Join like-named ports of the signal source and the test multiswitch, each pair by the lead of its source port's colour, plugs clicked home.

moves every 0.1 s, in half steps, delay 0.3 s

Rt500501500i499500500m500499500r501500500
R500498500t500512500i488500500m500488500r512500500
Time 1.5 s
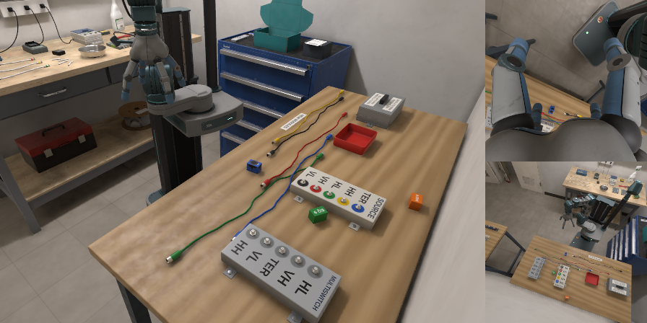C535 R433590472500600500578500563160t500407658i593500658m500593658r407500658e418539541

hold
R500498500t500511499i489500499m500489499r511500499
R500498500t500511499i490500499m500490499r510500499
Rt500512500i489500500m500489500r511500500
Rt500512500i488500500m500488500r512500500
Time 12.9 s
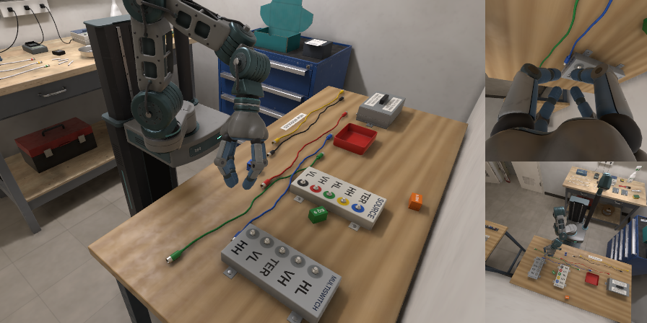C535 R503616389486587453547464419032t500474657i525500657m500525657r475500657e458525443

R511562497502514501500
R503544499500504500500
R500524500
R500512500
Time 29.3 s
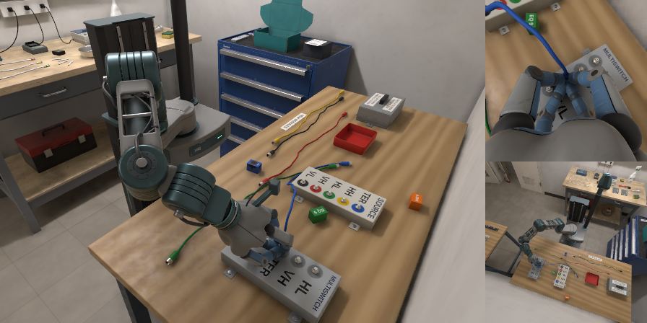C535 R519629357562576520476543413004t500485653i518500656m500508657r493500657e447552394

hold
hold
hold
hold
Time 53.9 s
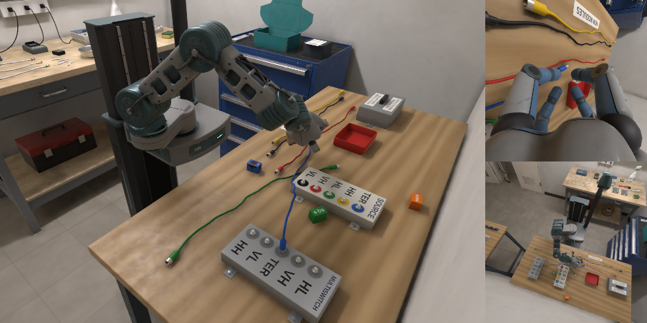C535 R556626468536564568584446506032t500474658i526500657m500525658r475500658e479546428

R494512474500496500500
R501520489500494500500
R512528516501492498500
R513534521
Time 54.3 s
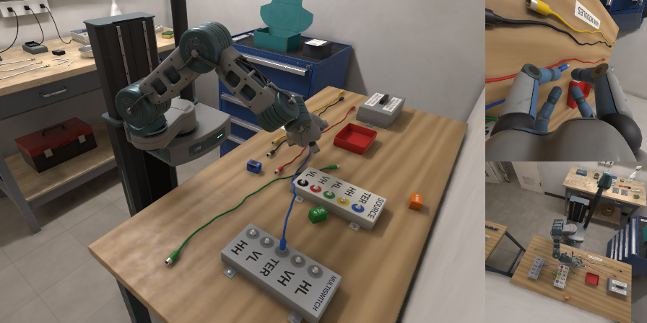C535 R555627466535564568584446507032t500474658i526500657m500525658r475500658e479547426

R507536508
R498526499
R500516500
R502508504
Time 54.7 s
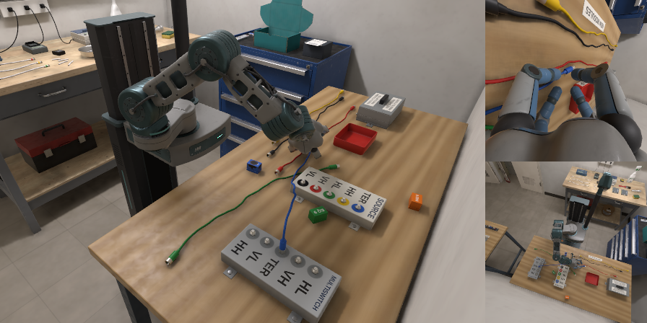C535 R557634468533564570583445510032t500474658i526500657m500525658r475500658e484551426

R506504510t500499500e501504507
R514504528e505506516
R521502544t500497501
R523502552
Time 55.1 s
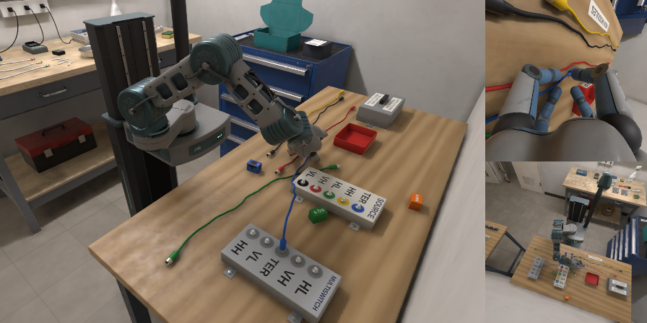C535 R557636469533564570583445510030t500476657i526500657m500525658r475500658e485552426

R525502549
R519502536t500496501
R510502522
hold
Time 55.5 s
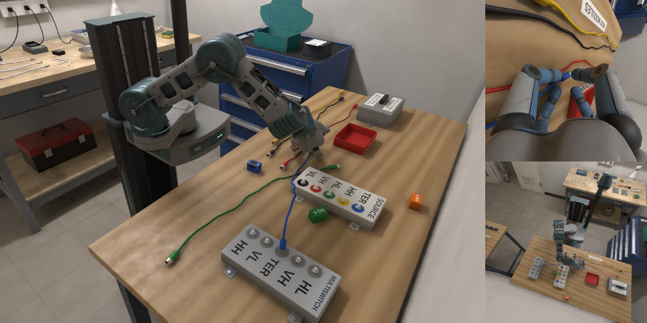C535 R562636477533564569583446510030t500476657i526500657m500525658r475500658e488552431

R502502505t500496502
Rt500496502
Rt500495502
hold
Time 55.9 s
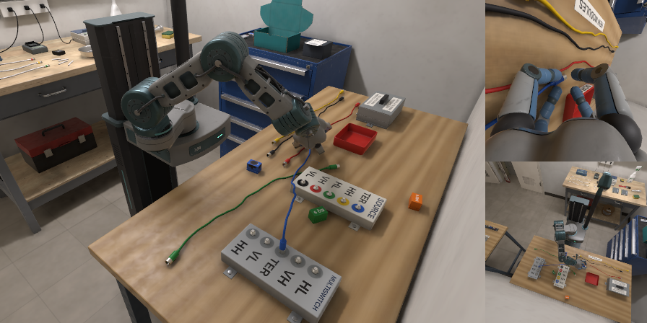C535 R563636480533564569583446510031t500475657i526500657m500525658r475500658e489552432

hold
R499506502t500503501i495500500m500495500r505500500
R499508502
R501510503t500504501i495500500m500495500r505500500
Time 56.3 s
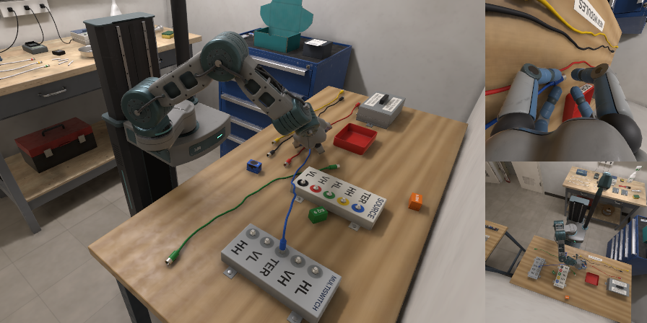C535 R563635480533564569583445510031t500475657i526500657m500525658r475500658e489552432

R502510501t500504500i495500500m500494500r505500500
R502510501t500504501i495500500m500495500r505500500
R502512501t500504501i495500500m500494500r501500500
Rt500504500i495500500m500494500r500500499
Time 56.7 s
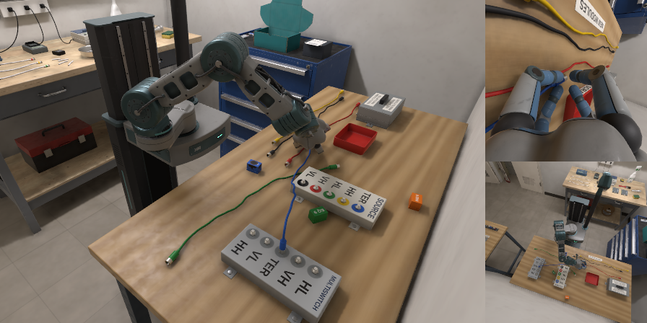C535 R563636480533564570583445510019t500482657i520500657m500520658r480500658e490553432

Rt500505500i495500500m500494500
Rt500505500i495500500m500494500
Rt500505500i495500500m500494500
Rt500506499i494500499m500494499
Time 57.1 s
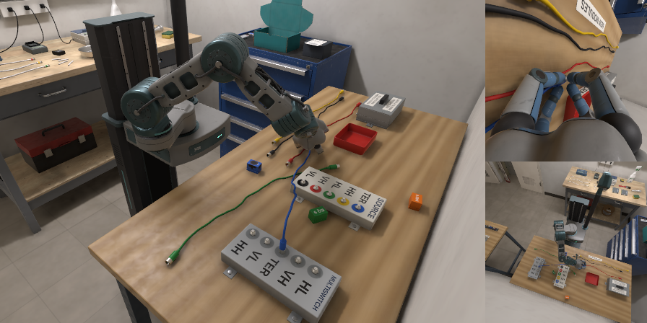C535 R563637480534563570583445510008t500485658i514500658m500513658r479500658e490553432

Rt500507499i494500499m500493499
Rt500508499i493500499m500492499
Rt500508499i492500499
Ri493500498m500494498
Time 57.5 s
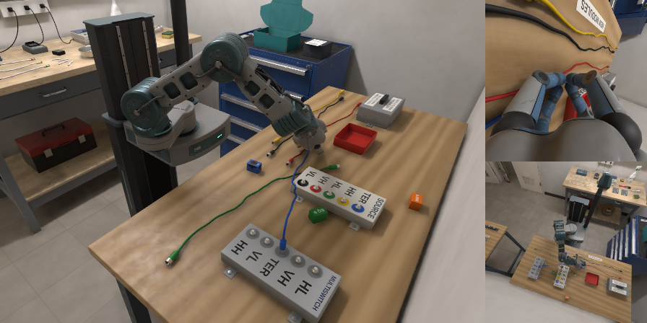C535 R563637480534563570583445510002t500488659i512500659m500509659r478500658e490553432

Rt500519488i473500482m500473481r524500487
Rt500532475i455500460m500454459r543500469
R503506499t500540463i446500439m500446437r554500450
R501496498497500501500t500539466i447500441m500448440
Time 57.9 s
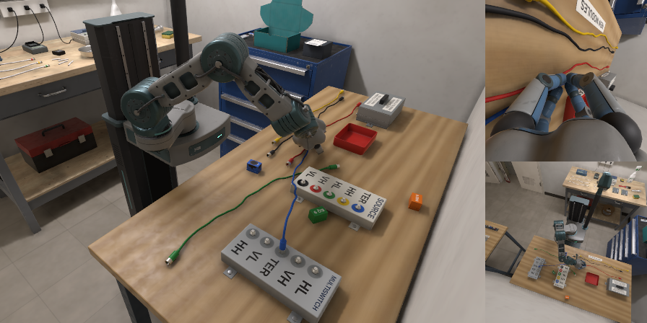C535 R563637480534563570583445510000t500491660i511500660m500508660r478500658e490553432

R501470489491500500500t500538466r552500452
R502434476482500495500t500537469i449500446m500450445r550500456
R506408453467500488500t500533474i453500455m500454454r545500464
R509398427450496483500t500531477i455500459m500456459r543500468
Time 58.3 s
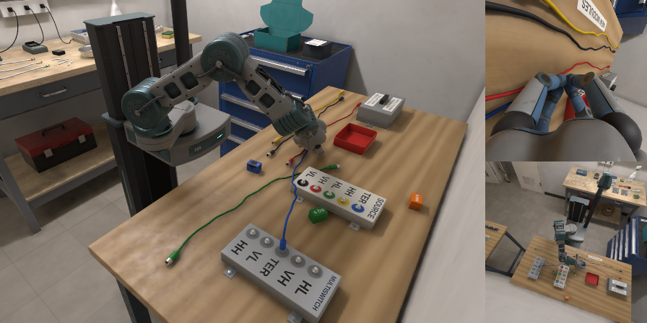C535 R563635479533565568583445512000t500492658i510500659m500505658r480500657e488551433

R513402408437492481500t500534472i451500452m500453451r547500461e427444527
R514416398430488481500t500536469i448500445m500450444r549500456
R516442394427484484500t500537467i447500442m500448441r550500453
R519468394425480490500
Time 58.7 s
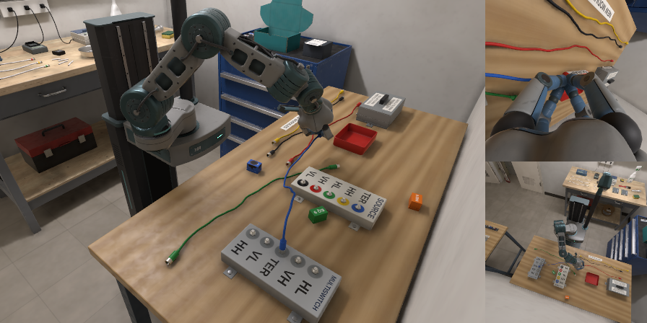C535 R565616465540579545576443532000t500492657i510500659m500506659r481500657e475538437

R519490394426478501500
R519498394426480513500
R520500392428488526500
R520500392431500537500
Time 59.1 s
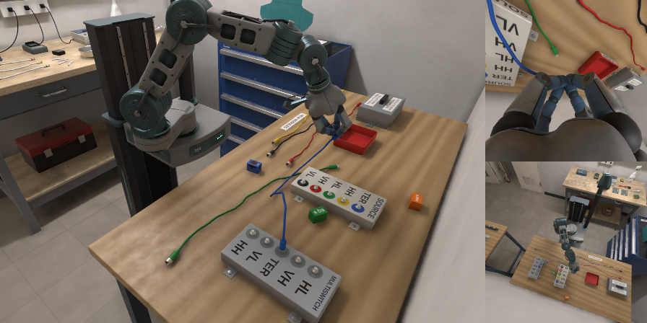C535 R569608442543590507565464567000t500493657i510500659m500506659r481500657e471534442

R522510393438514545500
R523526398441526547500
R522548409448532544500e691576553
R516568424454534536500
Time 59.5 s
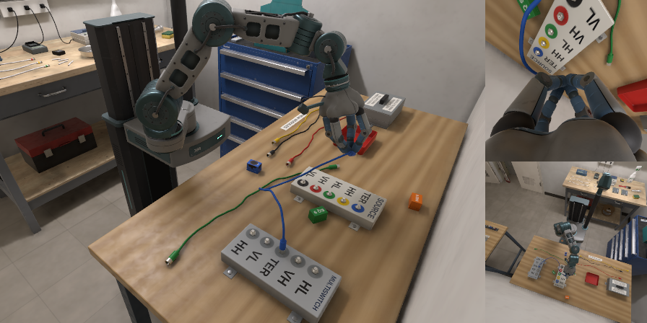C535 R572608417522591466566512575000t500493657i510500659m500505659r481500657e490538448

R509570440465526526500
R504556465476516514500e573546521
R500534484487508506500e534516513
hold
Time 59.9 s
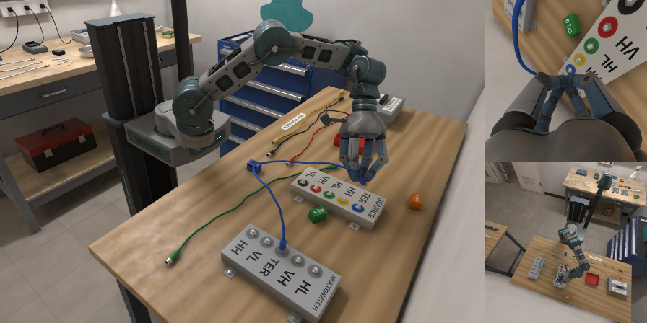C535 R575619400490579439571549551000t500493657i510500659m500505659r481500657e524553456

Rt500535470i449500446m500450445r549500456
Rt500531475i453500455m500454454r544500464
Rt500528479i457500462m500458461r539500470
Rm500458462
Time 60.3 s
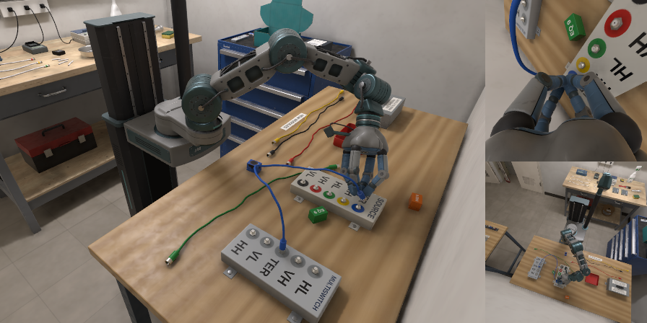C535 R575624398485575435571553546000t500493657i510500659m500506659r481500657e528555457

hold
hold
hold
hold
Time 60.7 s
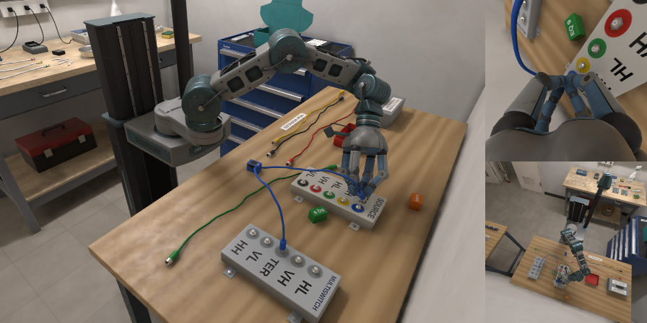C535 R575624398486575435571553546000t500493657i510500659m500506659r481500657e528555457

R507488499501510487500
R514474503503518474500
R519448515513506468500
R522430531523486467500
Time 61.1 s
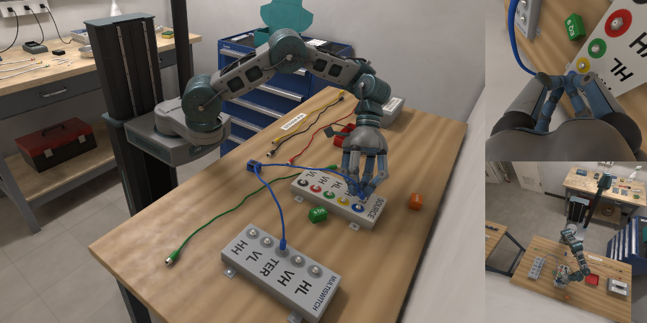C535 R576623398486575436574551544000t500493657i510500659m500506659r481500657e528555457

R523434541533474459500t500530477i454500459m500456458r542500468
R528456548540472449500t500533474i451500452m500452452r545500462
R530476552546480443500t500536470i448500445m500449444r549500456e361474437
R532490557553490443500t500537468i447500442m500448441r550500453
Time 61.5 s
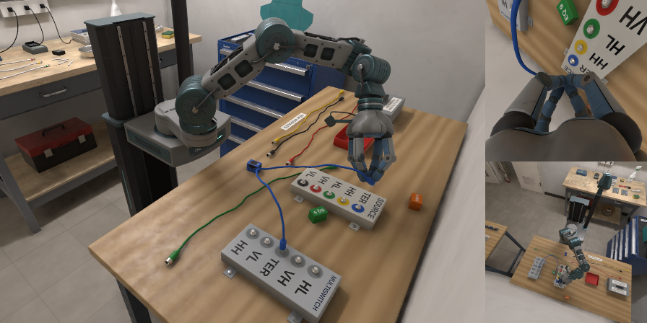C535 R581611404509585447581524553000t500493657i510500659m500506659r481500657e512545452

R534498561561502449500
R536500562567512460500
R538500558571518472500
R537504556574520482500
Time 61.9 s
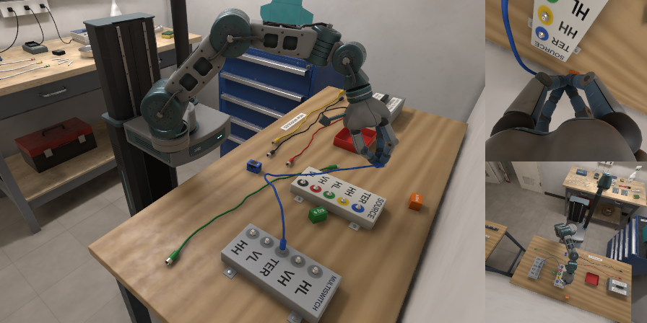C535 R589609416545587479578474557000t500493657i510500659m500505658r481500657e490542441

R538520554577520493500
R538540554578516501500
R539568552578512505500
R534592549572508507500
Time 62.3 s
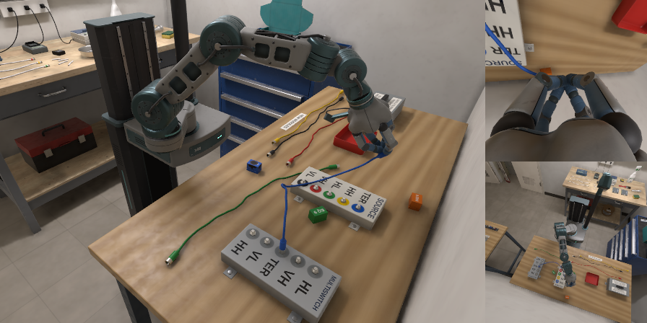C535 R597610429556582514578442523000t500493657i510500659m500505658r481500657e491546432

R527604541559504506500
R520600530544500504500
R510570515524500502500
R504536505511500501500t500535470i448500446m500450445r549500456e512534491
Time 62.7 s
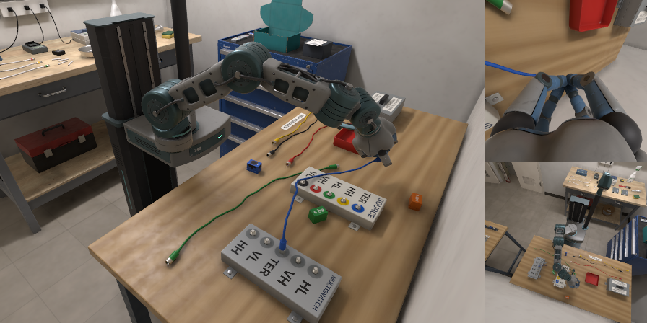C535 R604626440555569547582443489000t500493657i510500659m500505658r481500657e506560422

R499510502i448500445m500450444e502514497
Rt500532475i452500454m500453454r545500464e499510497
Rt500527480i457500463m500459463r539500472
Rt500526481i459500465m500460465r537500473
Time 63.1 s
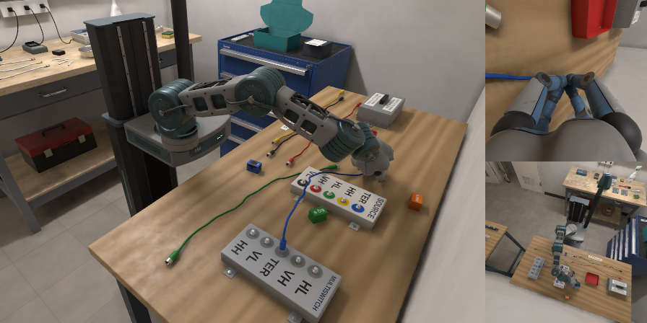C535 R606635442554564555582446483000t500493657i510500659m500505658r481500657e510569419

Rt500529477i454500458m500456458r542500467
Rt500526481i458500464m500460464r538500472
Rt500509491i478500482m500481483r523500486
Rt500489499i505500495m500509496r502500498
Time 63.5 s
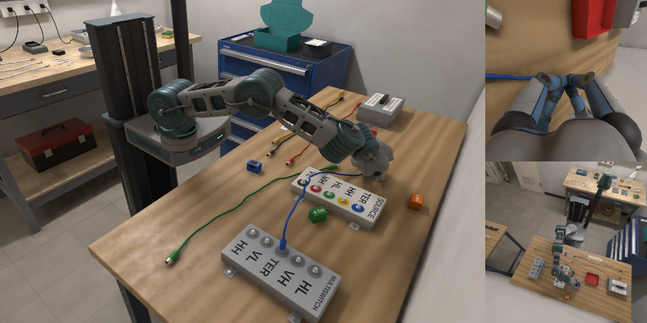C535 R606635442554564555582446483000t500493657i511500659m500506659r481500657e510569419

Rt500482501i515500499m500520500r493500501
R500500500t500481502r491500501
Rt500483502m500513502r491500502
Rt500489501r497500501
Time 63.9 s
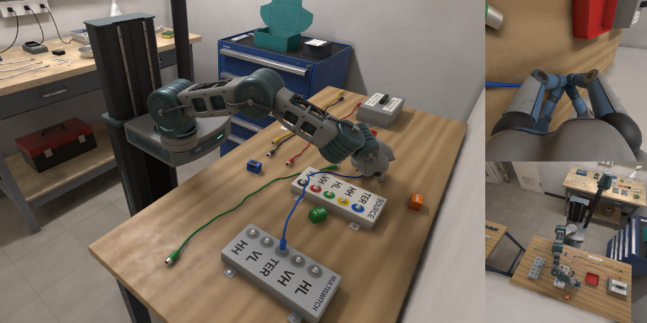C535 R606636442554564555582446483008t500485655i516500656m500513656r482500655e510569419

Rt500496501
Rt500501501
Rt500503501
R498496499t500503501
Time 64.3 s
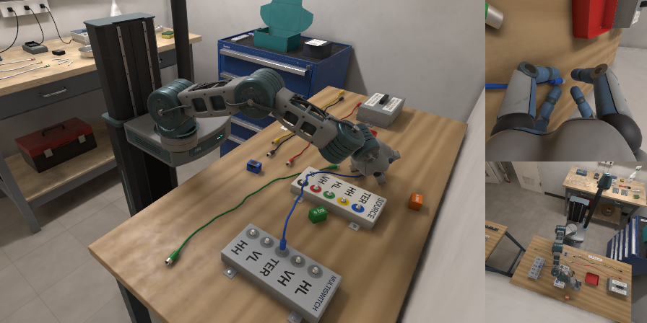C535 R606636442554564555582446483036t500470657i526500658m500525658r474500658e510569419

R494486494t500503500
R486476485
R476468477
R471466470
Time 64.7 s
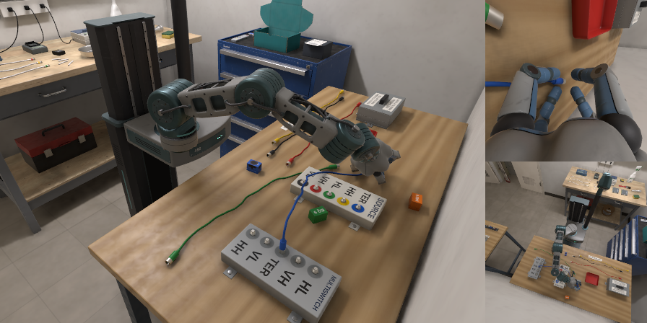C535 R605634442554564555582446483033t500473658i526500658m500525658r474500658e509568419

R469468469
R477478475
R488490489
hold
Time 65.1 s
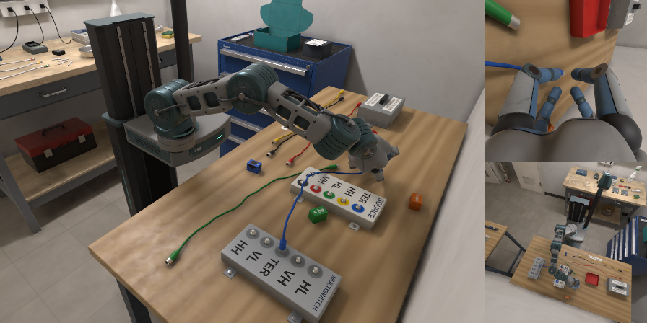C535 R600628436554564555582446483032t500474658i526500658m500525658r474500658e504564416

hold
hold
R500490500
R500480500500502500500
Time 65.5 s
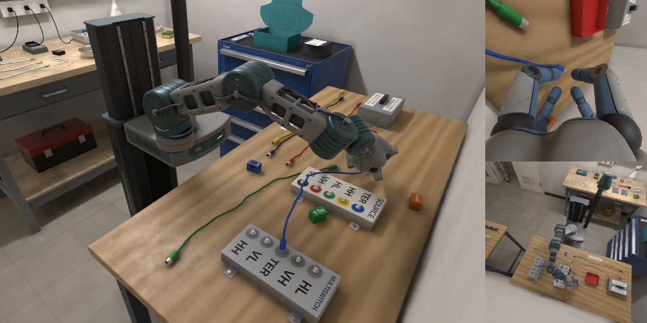C535 R598627435554564555582446483032t500474658i526500658m500525658r474500658e503563415

R498470503502508501500
R495468509503518502500
R493474517505532503500
R490488522504544505500
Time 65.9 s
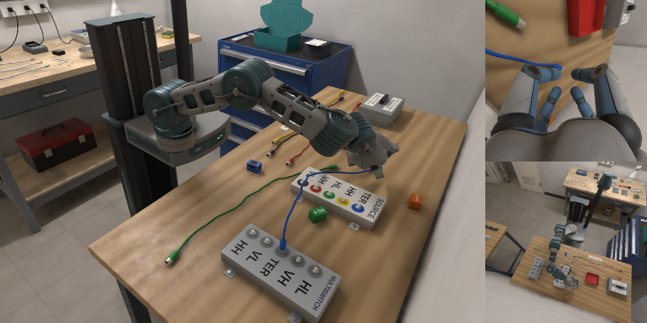C535 R598623435555564554582446480032t500474658i526500658m500525658r474500658e502561416

R487502523501548503500
R487512523496548500500
R487522518494540499500
R492528514492528498500
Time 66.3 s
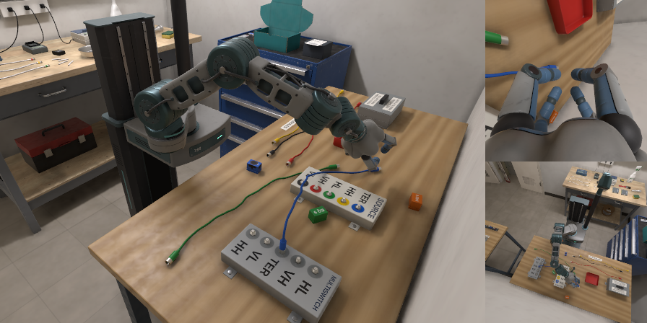C535 R597620439566564539574449457032t500474658i526500658m500526658r474500658e492550425

R497526505495516497500
R499520502
hold
hold
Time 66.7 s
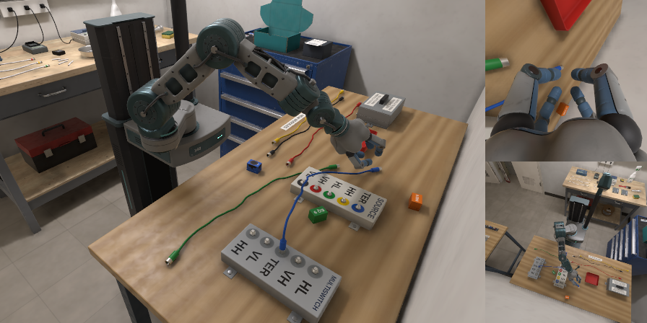C535 R595625441574564521563446444032t500474658i526500658m500526658r474500658e487545434

hold
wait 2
R520516505e518518501
R541530509499498502500e541534500
R549540512499496502500
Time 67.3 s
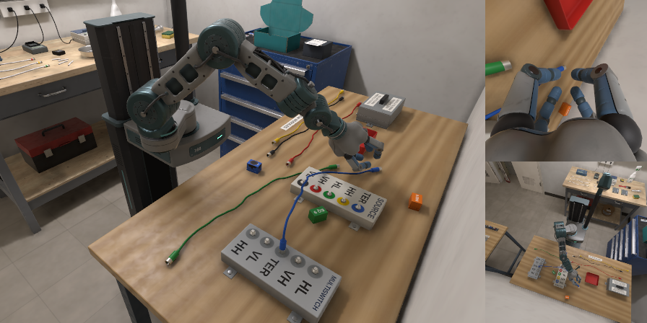C535 R595626441574564520562446444032t500474658i526500658m500526658r474500658e487546434

R541536509
R526528508
R514518503
R506508501
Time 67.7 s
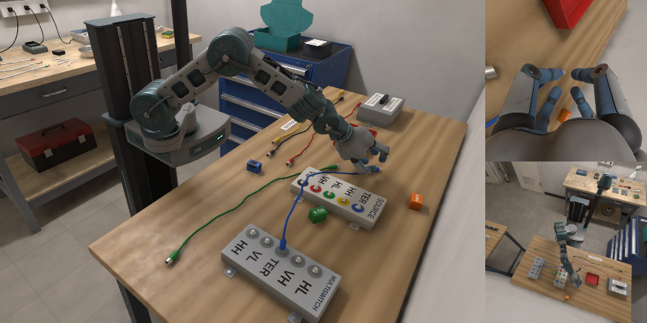C535 R603633443573565521564446445032t500474658i526500658m500526658r474500658e496552434

hold
hold
hold
R500502500t500506500i494500500m500495500r505500500
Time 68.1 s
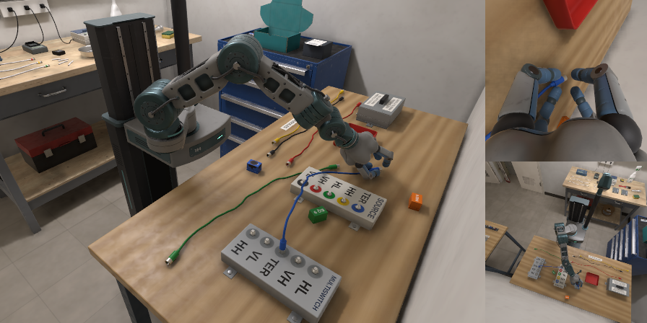C535 R605636443573565521564446445032t500474658i526500658m500526658r474500658e499554434

R500504500
R500506500t500506500i494500500m500495500r505500500
R500508500t500506500i494500500m500495500r506500500
R500508500t500501500i494500500m500495500r500500499
R500508500i494500500m500495500r499500500
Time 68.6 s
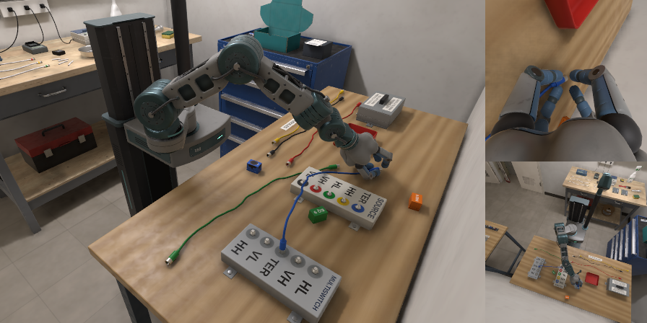C535 R606637443573565521564446445022t500479658i521500658m500521658r478500658e499555434

Rt500499499i494500500m500495500
R500508500i494500499m500495500
Ri494500500m500495500
Ri494500500m500494500
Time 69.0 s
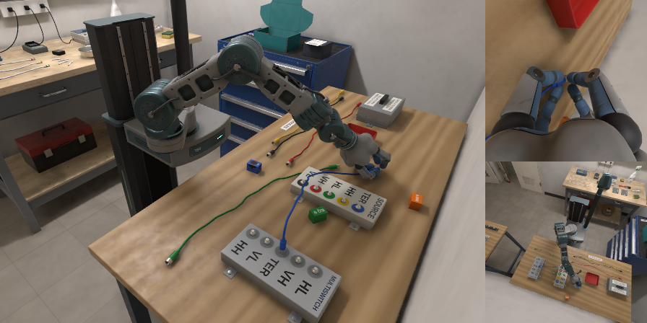C535 R606637443574564521563445445016t500480658i514500658m500516658r479500657e499555434

Rm500494499
Rm500493499
Rt500515493i476500484m500476485r521500489
Rt500528482i458500463m500458464r540500471
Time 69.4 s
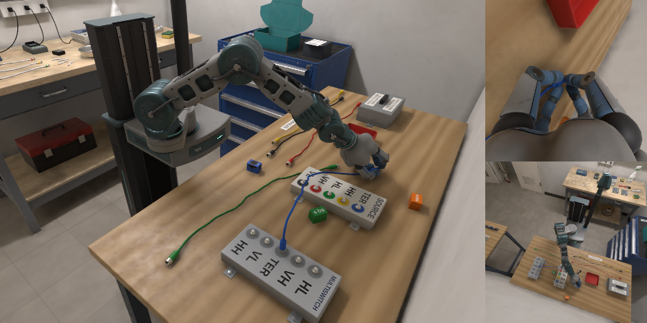C535 R606637443574564521563445445013t500480657i510500659m500512659r479500657e499555434

Rt500536471i449500442m500449443r550500452
Rt500534473i451500444m500451445r549500453
R499504502t500533475i451500445r549500454
Ri452500446r546500457
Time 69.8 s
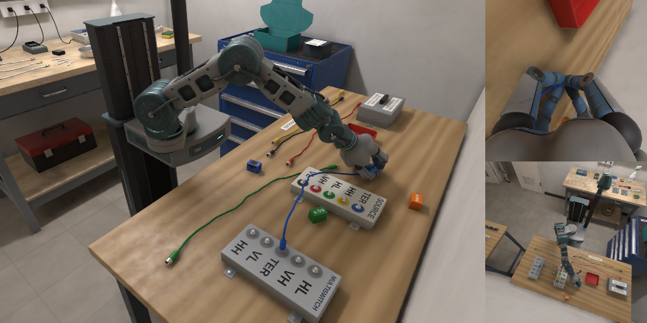C535 R606638443574564521563446445005t500485655i506500657m500509658r482500656e499555434

Rt500531476
hold
hold
R497500501
